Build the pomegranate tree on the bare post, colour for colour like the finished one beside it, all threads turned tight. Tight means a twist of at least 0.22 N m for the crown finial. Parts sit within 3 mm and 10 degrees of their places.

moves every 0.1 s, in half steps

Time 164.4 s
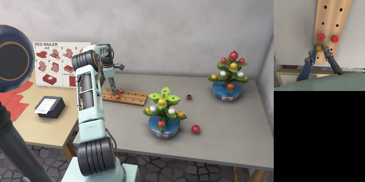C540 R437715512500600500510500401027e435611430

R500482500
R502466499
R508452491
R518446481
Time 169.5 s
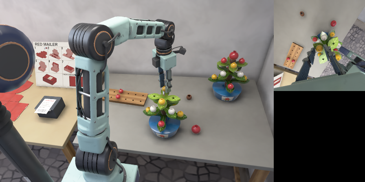C540 R513659446500600500547500412037e461563379

R497430508
R490432519
R483452536
R478484554
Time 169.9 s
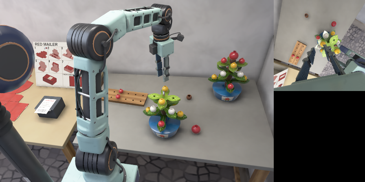C540 R510647451500600501547500412038e460563378

R471516570
R462540578
R452552576
R443556568
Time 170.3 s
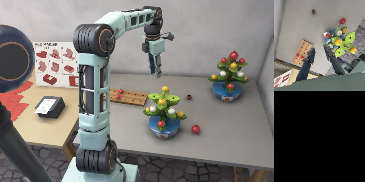C540 R501655467500600500547500412038e460568390

R433560561
R431560552
R426560549
R425556544
